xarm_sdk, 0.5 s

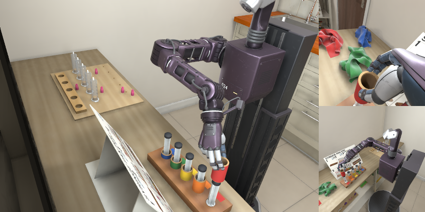R 413 269 221, -22 36 -91, 84 55 1, 34, tips 13 16 104, 19 62 105, 6 63 105, -9 36 47, -18 35 43. Base. Camera 874 613 765, -46 -69 -56, -85 52 6
arm.set_servo_cartesian([413.0, 269.1, 220.5, 179.4, -25.0, 123.6])
arm.set_gripper_position(355)
arm.move_thumb(13.4, 16.4, 104.4)
arm.move_index(19.5, 62.2, 105.0)
arm.move_middle(5.6, 63.0, 104.8)
arm.move_ring(-8.9, 36.1, 46.8)
arm.move_little(-18.4, 35.5, 42.6)
base.move(0.0, 0.0, 0.0)

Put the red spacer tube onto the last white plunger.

arm.set_servo_cartesian([412.4, 270.2, 173.7, 179.0, -24.8, 123.6])
arm.set_gripper_position(199)
arm.move_thumb(14.0, 34.3, 100.3)
arm.move_index(18.6, 54.2, 103.6)
arm.move_middle(5.4, 54.5, 102.3)
arm.move_ring(-9.0, 36.2, 46.5)
arm.move_little(-17.9, 35.0, 42.7)
base.move(0.0, 0.1, 0.0)
